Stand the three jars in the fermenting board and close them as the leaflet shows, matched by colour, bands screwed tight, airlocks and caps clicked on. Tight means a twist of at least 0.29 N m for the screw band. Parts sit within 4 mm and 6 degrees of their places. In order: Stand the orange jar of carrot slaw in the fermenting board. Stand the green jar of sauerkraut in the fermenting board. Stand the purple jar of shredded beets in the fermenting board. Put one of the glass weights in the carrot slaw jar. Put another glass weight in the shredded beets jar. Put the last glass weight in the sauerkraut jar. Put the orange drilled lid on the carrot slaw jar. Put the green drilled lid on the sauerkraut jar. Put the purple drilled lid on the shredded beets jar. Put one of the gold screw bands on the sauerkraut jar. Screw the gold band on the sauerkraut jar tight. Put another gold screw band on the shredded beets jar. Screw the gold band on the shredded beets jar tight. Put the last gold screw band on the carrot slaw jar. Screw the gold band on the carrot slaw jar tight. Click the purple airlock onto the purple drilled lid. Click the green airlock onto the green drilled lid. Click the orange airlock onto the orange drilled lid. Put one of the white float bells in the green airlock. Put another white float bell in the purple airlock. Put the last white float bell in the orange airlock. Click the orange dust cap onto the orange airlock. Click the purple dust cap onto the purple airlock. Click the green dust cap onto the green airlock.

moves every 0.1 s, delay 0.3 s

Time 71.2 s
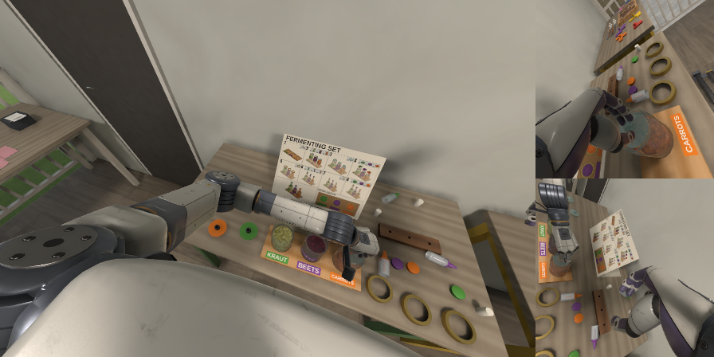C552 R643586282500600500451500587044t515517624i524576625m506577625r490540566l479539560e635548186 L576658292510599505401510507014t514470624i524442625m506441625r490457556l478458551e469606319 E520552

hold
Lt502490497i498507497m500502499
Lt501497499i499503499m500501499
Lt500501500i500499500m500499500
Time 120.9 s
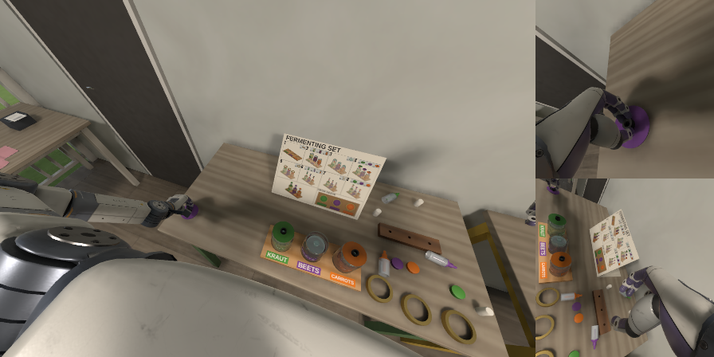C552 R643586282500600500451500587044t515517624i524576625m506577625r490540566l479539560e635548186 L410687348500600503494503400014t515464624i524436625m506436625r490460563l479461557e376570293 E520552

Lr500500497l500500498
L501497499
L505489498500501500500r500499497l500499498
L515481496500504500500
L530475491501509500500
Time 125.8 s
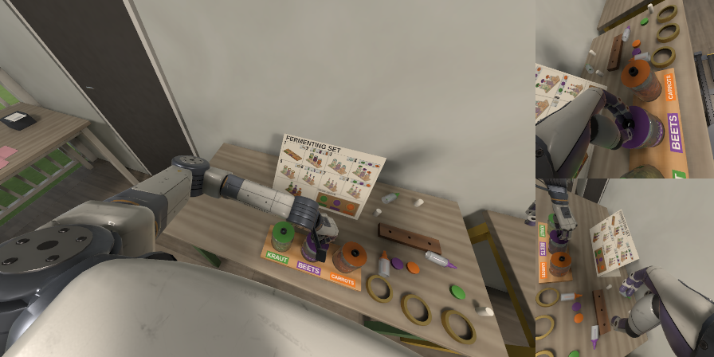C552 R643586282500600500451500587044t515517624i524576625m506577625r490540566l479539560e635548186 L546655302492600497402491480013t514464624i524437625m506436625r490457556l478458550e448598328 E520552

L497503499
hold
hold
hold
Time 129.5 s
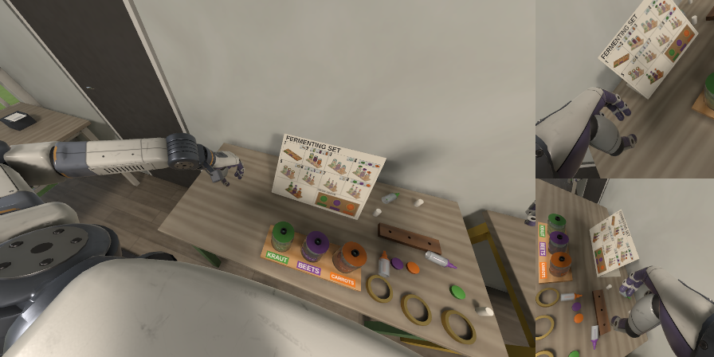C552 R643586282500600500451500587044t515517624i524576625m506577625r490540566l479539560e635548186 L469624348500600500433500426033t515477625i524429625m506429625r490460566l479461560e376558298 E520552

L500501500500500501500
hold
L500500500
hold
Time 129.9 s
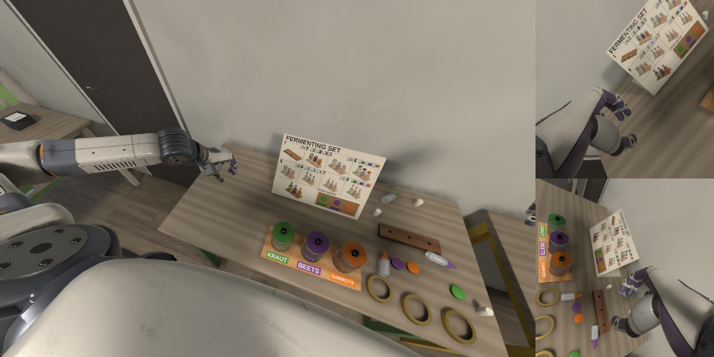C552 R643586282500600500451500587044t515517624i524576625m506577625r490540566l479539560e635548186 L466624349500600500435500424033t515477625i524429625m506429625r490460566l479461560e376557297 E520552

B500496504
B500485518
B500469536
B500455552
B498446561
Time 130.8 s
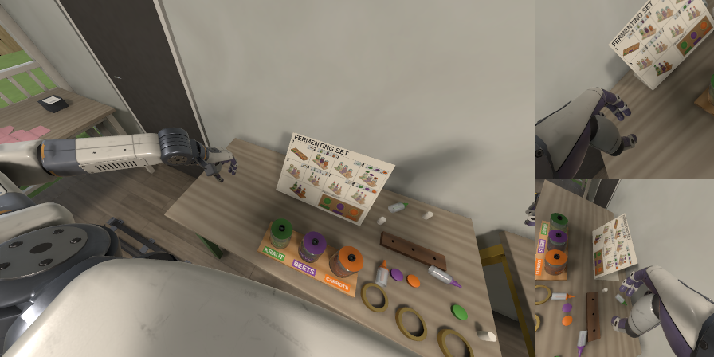C552 R643586282500600500451500587045t515517624i524576625m506577625r490540566l479539560e638548187 L466624349500600500435500424033t515477625i524429625m506429625r490460566l479461560e377558293 E520552

hold
hold
hold
hold
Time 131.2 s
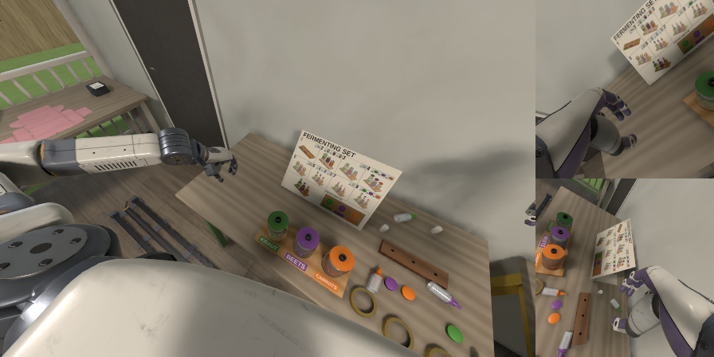C552 R643587282500600500451500587045t515517624i524576625m506577625r490540566l479539560e634548187 L466623350499600500435500424033t515477625i524429625m506429625r490460566l479461560e375558298 E520552

hold
hold
hold
hold
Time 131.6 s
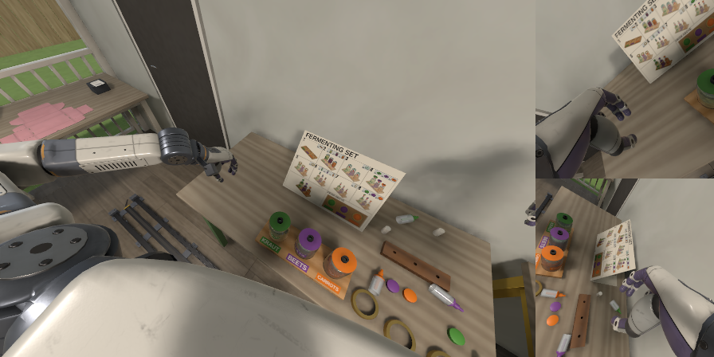C552 R643586282500600500451500587045t515517624i524576625m506577625r490540566l479539560e635548185 L466624349500600500435500424033t515477625i524429625m506429625r490460566l479461560e376558297 E520552

hold
hold
hold
R495509497500497500500t500490500i500511500m500510500
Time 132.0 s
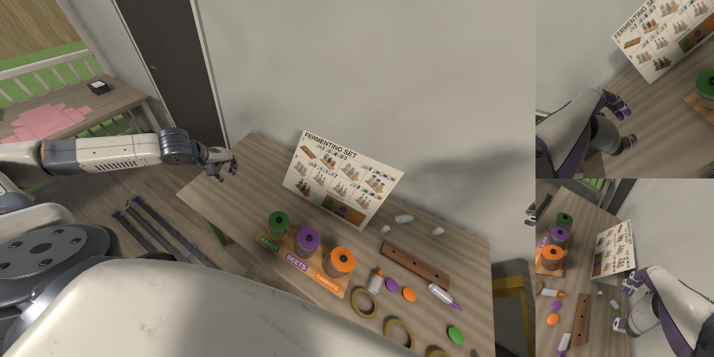C552 R643586282500600500451500587045t515517624i524576625m506577625r490540566l479539560e635548185 L466624349500600500435500424033t515477625i524429625m506429625r490460566l479461560e376558298 E520552

R489520495500494500500t500478500i500522500m500522500
R480532492500490500500t500477500i500524500m500526500
R475539490500488500500t500481499
R471545488500486500500i500506499
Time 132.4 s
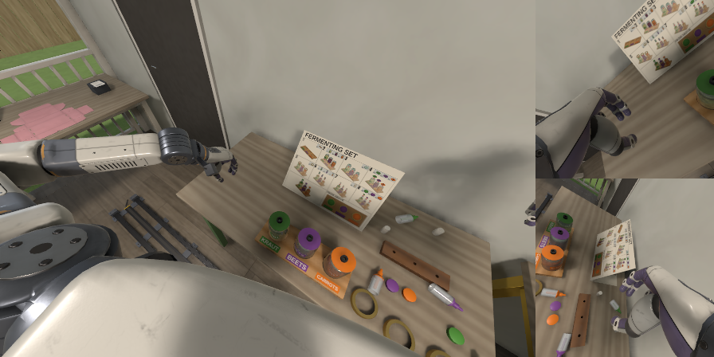C552 R642588282500600500449500586055t515512624i524582626m506582626r490540566l479539560e634548185 L466623350500600500435500424033t515477625i524429625m506429625r490460566l479461560e376558298 E520552

R471547487500486500500i500502499
R471547487500486500500
R471547488500485500500
R470547488500485501500i500501500
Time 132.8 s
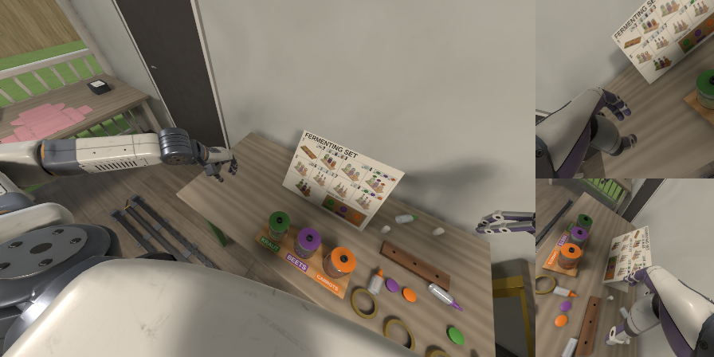C552 R632604278500600500436500576096t515490624i524602625m506604625r490540566l479539560e633546182 L466624350500600500435500424033t515477625i524429625m506429625r490460566l479461560e376558298 E520552

R471547488500486501500
R471547488500486500500
R471547488500485500500
R471546488500485500500
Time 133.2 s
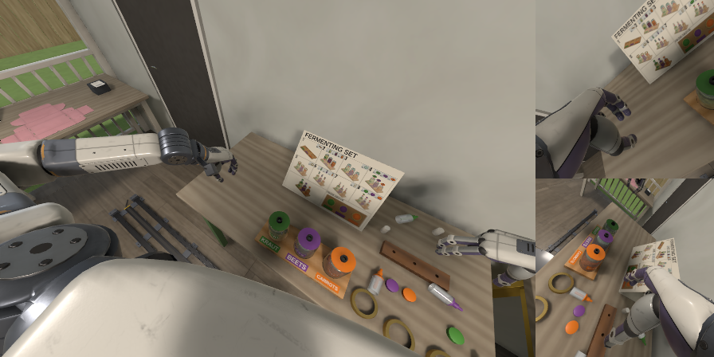C552 R619625272500600500420500560096t515489623i524605625m506604625r490540566l479539560e634548185 L466624350500600500435500424033t515477625i524429625m506429625r490460566l479461560e376558298 E520552

R471547488501486500500
R470547488501486500500
R471546487500486500500
R471546488500485500500
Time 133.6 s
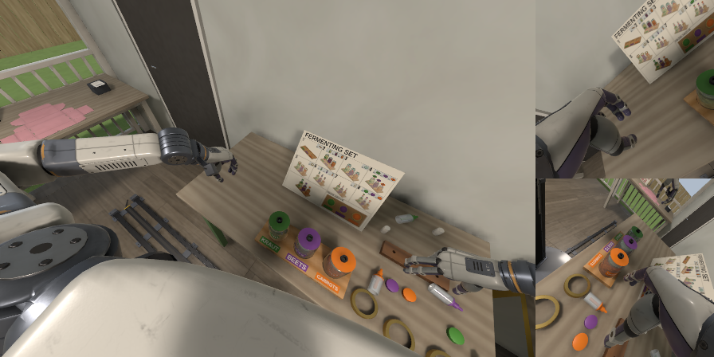C552 R609642268500600500411500545096t515489623i524605625m506604625r490540566l479539560e636555191 L466624350500600500435500424033t515477625i524429625m506429625r490460566l479461560e376558298 E520552

R471546488500486500500
R471546488500486500500e499530522
R472544488500487500500e498528522
R477536491500488500500e497525518
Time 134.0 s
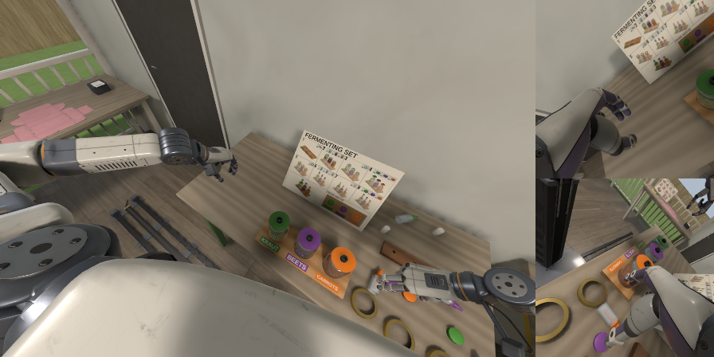C552 R597660263500600500404500527096t515489623i524605625m506604625r490540566l479539560e637566198 L466623350500600500435500424033t515477625i524429625m506429625r490460566l479461560e376558298 E520552

R483526493500491500500e496521512
R491515496e498511506
hold
hold
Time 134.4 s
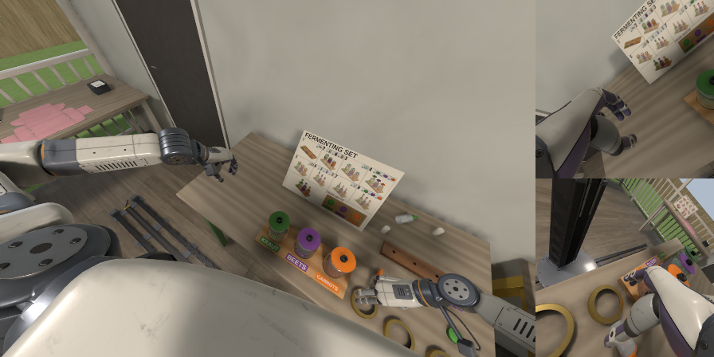C552 R586677259500600500400500508096t515489623i524605625m506604625r490540566l479539560e636576205 L466624349500600500435500424033t515477625i524429625m506429625r490460566l479461560e376558298 E520552

hold
hold
R500511500
R499522500
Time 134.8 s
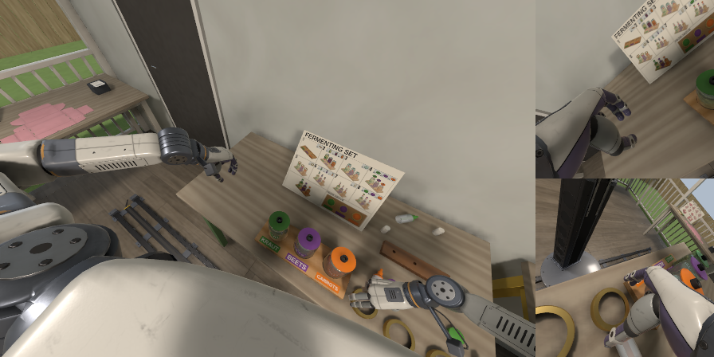C552 R586679259500600500400500507096t515489623i524605625m506604625r490540566l479539560e636577206 L466623350500600500435500424033t515477625i524429625m506429625r490460566l479461560e376558298 E520552

R499528500
R500524501
R501514500
R500505500
hold
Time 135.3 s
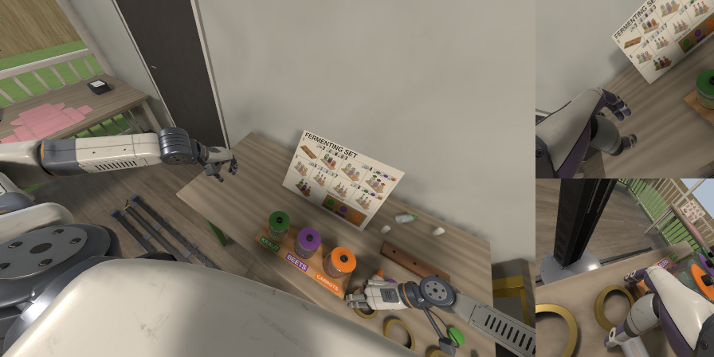C552 R585688259500600500400500507096t515489623i524605625m506604625r490540566l479539560e634583208 L466623349500600500435500424033t515477625i524429625m506429625r490460566l479461560e376558298 E520552

hold
Rt500514501i500487501m500488500 Lt500512500i500489500m501488500
Lt500524500i500477500m501476500
Rt500508501i500489500m500489500 Lt501529500i500471500m500469501
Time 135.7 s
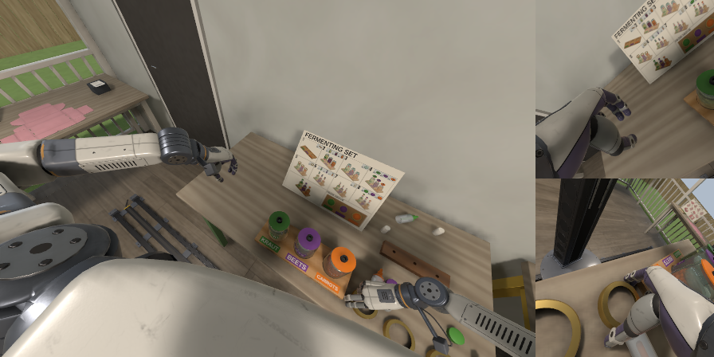C552 R585689259500600500400500507096t515489623i524605625m506604625r490540566l479539560e634583209 L466623350500600500435500424033t515477625i524429625m506429625r490460566l479461560e376558298 E520552

Rt500501500i500502500m500501500 Lt500523499m500477500
Rt500508502i499500501m500499500r500500499l500500499 Lt500513498
Rt501515502i499498501m500497500r500500497l501500497 Li500496499
Rt501516502i499493501m500493500
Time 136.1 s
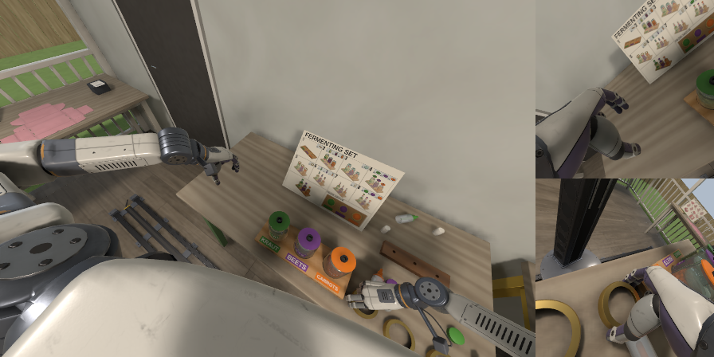C552 R585689259500600500400500507085t515495624i524595625m506595625r490540566l479539560e634583209 L466623349500600500435500424092t515506625i524399626m506399626r490460566l479461560e376558298 E520552

Rt500514501i500492501m500492500r500500497
Rr500500497l501500497
hold
Ri499493501r500500497
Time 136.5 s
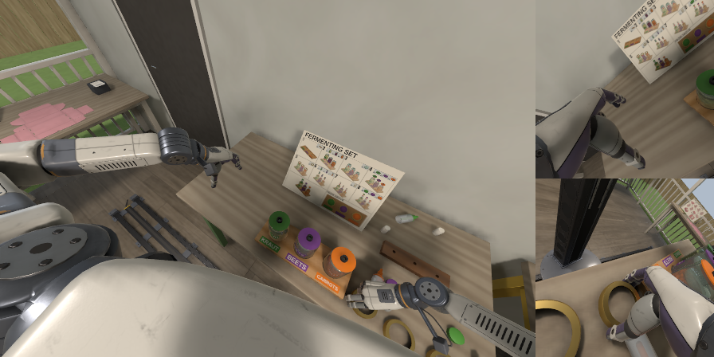C552 R585689259500600500400500507083t515499625i524597626m506597625r490540564l479539557e634583209 L466623350500600500435500424096t515511623i524396625m506396625r490460566l479461560e376558298 E520552

Rr500500497l500500498
hold
L502501499
Rr499501498l500501499 L506503497499502498500
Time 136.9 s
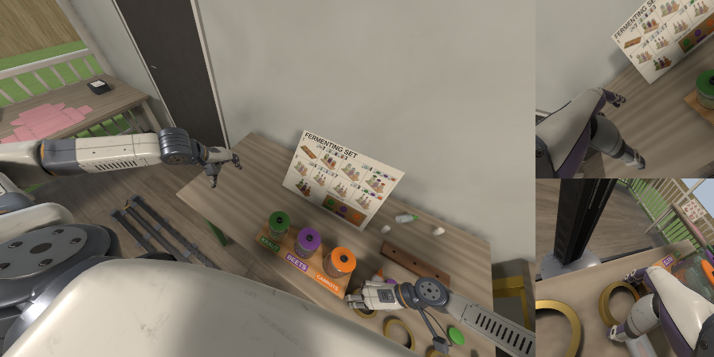C552 R585689259500600500400500507083t515499625i524596626m506596625r491539560l480539554e634583209 L466623350500600500435500424096t515511623i524395625m506396625r490460566l479461560e376558298 E520552

L514506494497503495500
L521510492495505492500
Rr500501499l500501499 L527512489494506489500
L529513487494506487500
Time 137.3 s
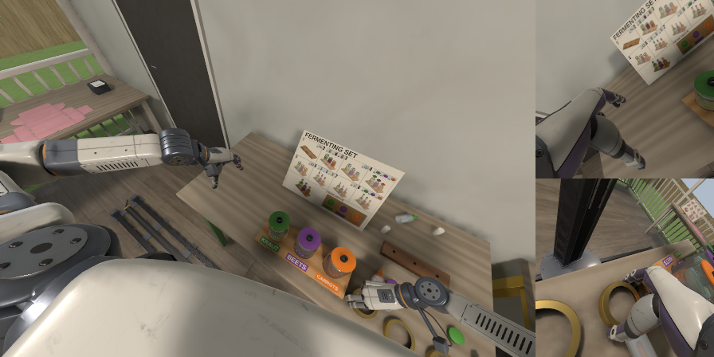C552 R585689259500600500400500507083t515499625i524596626m506596625r490540558l479540552e634583209 L470625348504600497433501426096t515511623i524395625m506396625r490460566l479461560e377558299 E520552

L531512484493505486500
Rr500501499l500501499 L532512483492505486500
L531511482492504485500
L529509483493503485500
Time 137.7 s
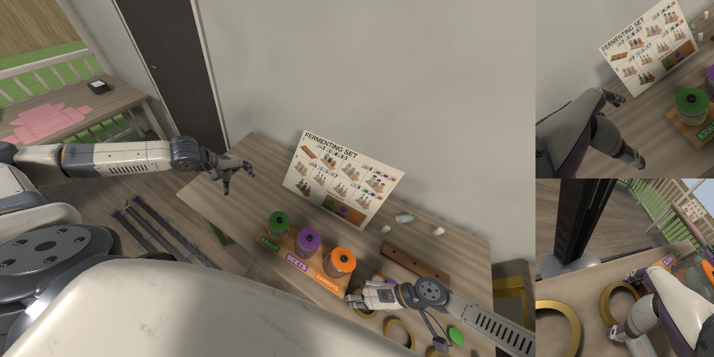C552 R585689259500600500400500507083t515499625i524596626m506596625r490541557l478541551e634583209 L480629343518598489428505431096t515511623i524395625m506396625r490460566l479461560e379563302 E520552

Rr499502499 L526507484493502486500
L524506485493501487500
L522505486494500487500
L521505486494499487500
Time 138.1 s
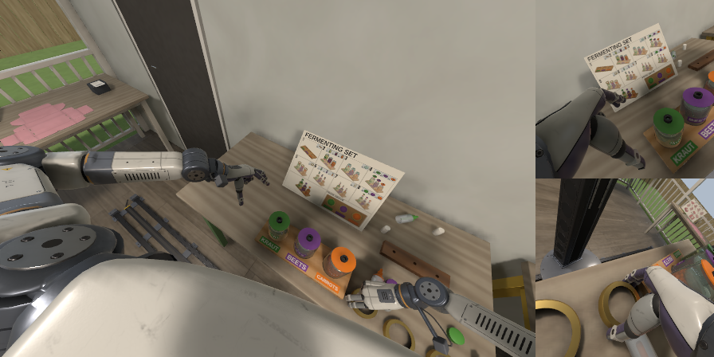C552 R585689259500600500400500507083t515499625i524596626m506596625r490542556l478542551e634583209 L493633335536591478426513433096t515511623i524395625m506396625r490460566l479461560e382568305 E520552

L520504488494499487500
L519503488494498487500
L518503488493497487500
L517502488493497487500
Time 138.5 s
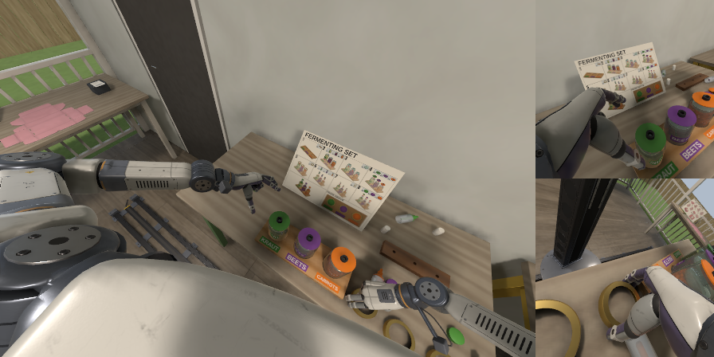C552 R585689259500600500400500507083t515499625i524596626m506596625r490543556l478542551e634583209 L502634330551581470430519432096t515511623i524395625m506396625r490460566l479461560e385573307 E520552

L515502490494497488500
L514501490494496488500
L513502491494495488500
L512502492494494488500
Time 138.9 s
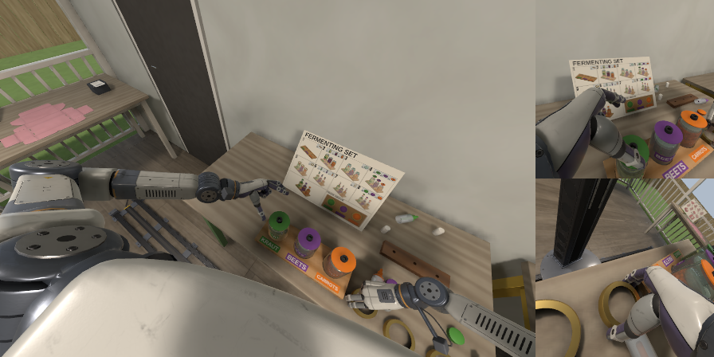C552 R585689259500600500400500507083t515499625i524596626m506596625r490543556l478542551e634583209 L509634325565568466436524427096t515511623i524395625m506396625r490460566l479461560e387580307 E520552

L510502494495493489500
R500495500 L508502494495493490500
R500486500 L507502495494492490500
R500483500 L505502497495493492500
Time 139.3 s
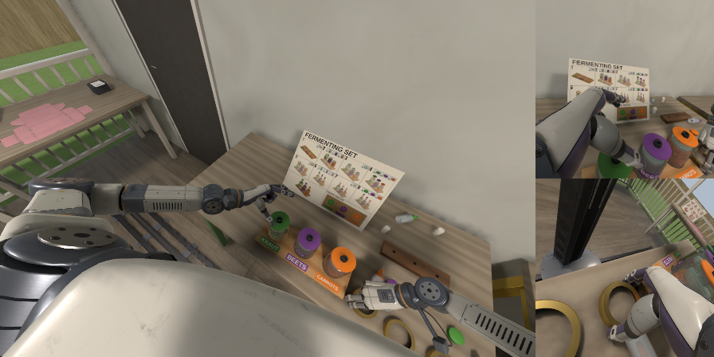C552 R585689259500600500400500507083t515499625i524596626m506596625r490543556l478542551e634583209 L515635321579552467448528420096t515511623i524395625m506396625r490460566l479461560e389590301 E520552

R500489500500499500500
hold
hold
hold
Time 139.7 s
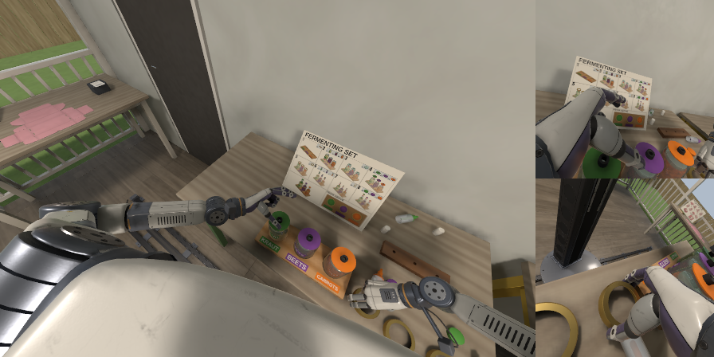C552 R585684259500600500400500507083t515499625i524596626m506596625r490543556l478542551e635580207 L517635321585543470456527415096t515511623i524395625m506396625r490460566l479461560e390599294 E520552

R500479500 L501502499498497497500
R500457500 L502503497496493493500e504520476
R498442502 L502505496495490492500
R493441504500498500500 L500506496495489492500e506526465
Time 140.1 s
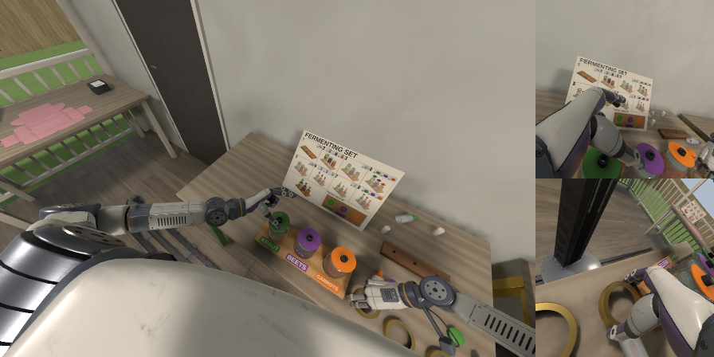C552 R585682258500600500400500506083t515499625i524596626m506596625r490543556l478542551e635579206 L517635320586542471457527414096t515511623i524395625m506396625r490460566l479461560e389599293 E520552

R485445512500495500500 L499507498495488493500e506522468
R476453522499493500500 L498508500495488494500e507519468
R467465531499490500500 L497510500495488495500e508518465
R460476536499488501500 L495511499495488495500e509516464
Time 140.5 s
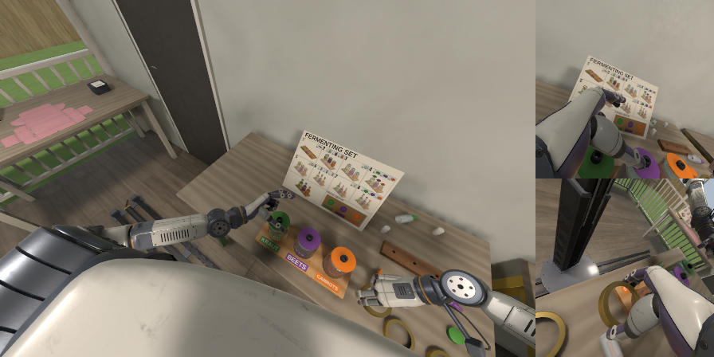C552 R582657262500600501400500502083t515499625i524596626m506596625r490543556l478542551e638568202 L517637320594530483475524406096t515511623i524395625m506396625r490460566l479461560e392609281 E520552

R455486539500486501500 L494512498495487496500e509515464
R453492540500486500500e488529566 L492512498495486496500e509513464
R453497540500486500500e482527569 L491513497495486497500e509511465
R454499540500486500500e476523567 L489514497495487498500e509508465
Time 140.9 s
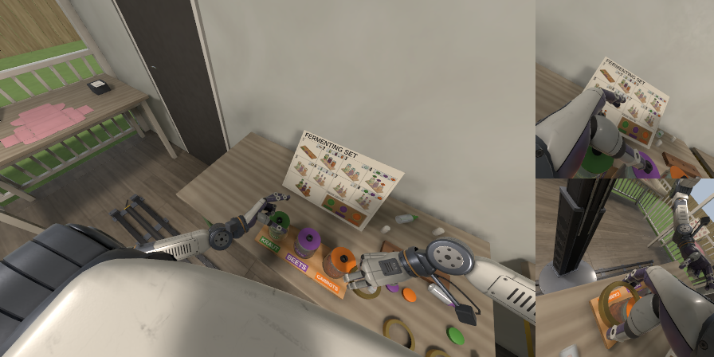C552 R566648276500600500401500486083t515499625i524596626m506596625r490543556l478542551e637577217 L515641320597523497493519402096t515511623i524395625m506396625r490460566l479461560e395616266 E520552

R453500541500485500500e469521566 L488515496495486499500e510506466
R454500540501486500500e465517563 L487516495495486500500e509504467
R454499540501486500500e461513560 L485518492495485500500e509503467
R454499539501486500500e457509557 L483519491495485501500e510502466
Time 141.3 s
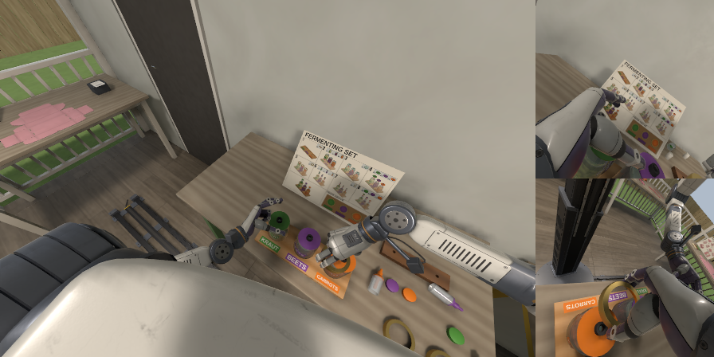C552 R548648292500600499406500466083t515499625i524596626m506596625r490543556l478542551e628586245 L511647319597521514512512401096t515511623i524395625m506396625r490460566l479461560e398619253 E520552

R454500539500486500500e452506554 L482521490495485502500
R454501540500486500500e448503550 L481522489494485503500
R455504540500486500500e444502545 L480524488494485503500
R457507537501487500500e443501538 L480525487495487503500
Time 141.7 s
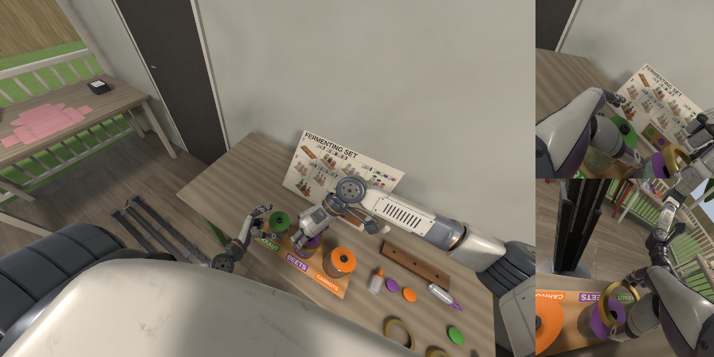C552 R530648308500600500414500449083t515499625i524596626m506596625r490543556l478542551e611590268 L504655317591525532532505405096t515511623i524395625m506396625r490460566l479461560e402620240 E520552

R467513527501490500500e453502526 L482526487496489504500
R479516518501494500500 L485526488496490503500
R492512508501497500500 L490526491497493503500
R498506503 L495527495498495502500
